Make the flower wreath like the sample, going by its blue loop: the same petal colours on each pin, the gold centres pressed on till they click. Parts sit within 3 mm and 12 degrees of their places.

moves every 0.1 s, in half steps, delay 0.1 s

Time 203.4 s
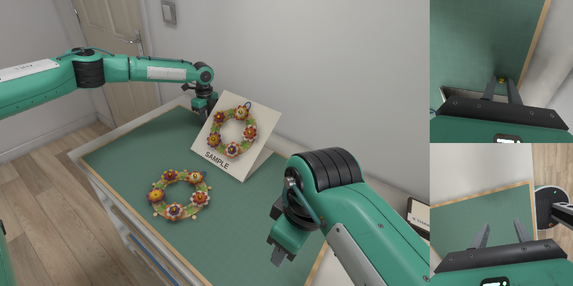C541 R536610301499600500432499427055e553555209 L494638442508599491566501575026e404565410

hold
L497498499502500499500
hold
hold
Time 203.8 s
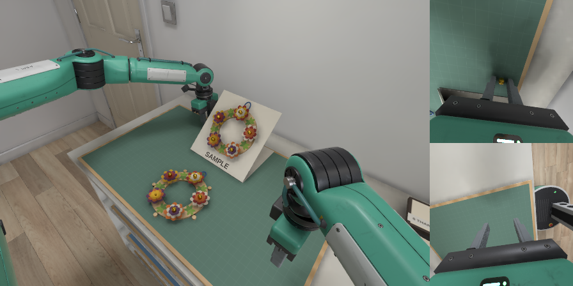C541 R536610301499600500432499427055e553555209 L494639442509599492566500575026e404565410

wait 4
L497496499
hold
L497498499
hold
L497498499500500500474
hold
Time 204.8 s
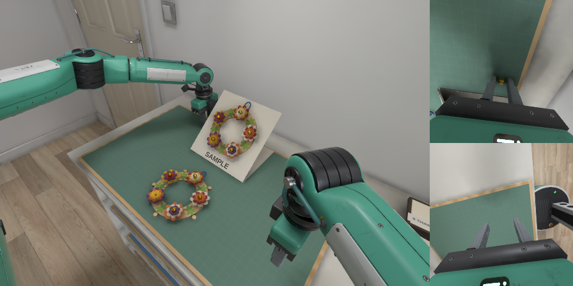C541 R536610301499600500432499427055e553555209 L494639442509599492566500575026e404565410

hold
hold
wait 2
L497476495
L489454488
